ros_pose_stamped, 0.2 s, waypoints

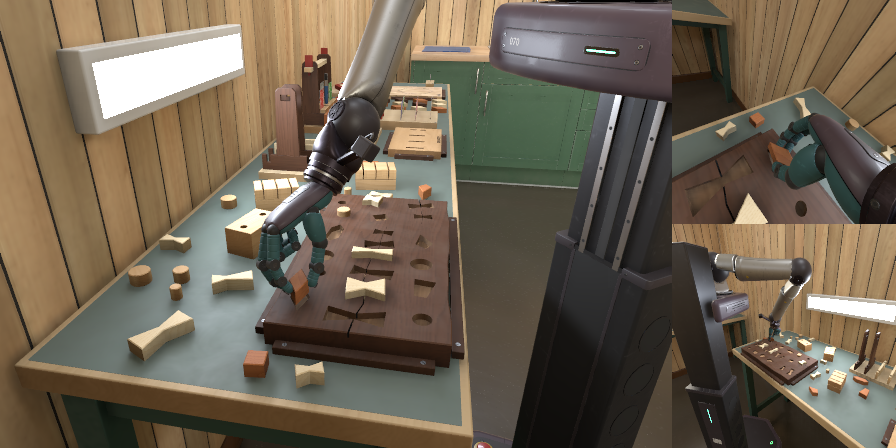R 405 -113 67, 2 33 -94, 100 -5 0, 21, tips 15 30 124, 23 66 125, 6 66 125, -10 42 56, -22 42 51. Base. Camera 583 432 429, -36 -83 -43, -92 40 -1
pose: {position: {x: 0.4052, y: -0.1127, z: 0.0672}, orientation: {x: -0.714, y: -0.679, z: -0.122, w: 0.114}}
gripper: {position: 0.0209}
thumb: {thumb_x: 0.0153, thumb_y: 0.0298, thumb_z: 0.1238}
index: {index_x: 0.0234, index_y: 0.0657, index_z: 0.1249}
middle: {middle_x: 0.0064, middle_y: 0.0656, middle_z: 0.1247}
ring: {ring_x: -0.0099, ring_y: 0.0421, ring_z: 0.0562}
little: {little_x: -0.0219, little_y: 0.0421, little_z: 0.0506}
base: {forward: 0.0000, left: 0.0000, turn_left: 0.000}

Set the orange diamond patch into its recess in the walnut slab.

pose: {position: {x: 0.4049, y: -0.1133, z: 0.0588}, orientation: {x: -0.714, y: -0.680, z: -0.122, w: 0.114}}
gripper: {position: 0.0064}
thumb: {thumb_x: 0.0162, thumb_y: 0.0435, thumb_z: 0.1192}
index: {index_x: 0.0225, index_y: 0.0582, index_z: 0.1230}
middle: {middle_x: 0.0061, middle_y: 0.0587, middle_z: 0.1222}
ring: {ring_x: -0.0101, ring_y: 0.0422, ring_z: 0.0561}
little: {little_x: -0.0214, little_y: 0.0417, little_z: 0.0508}
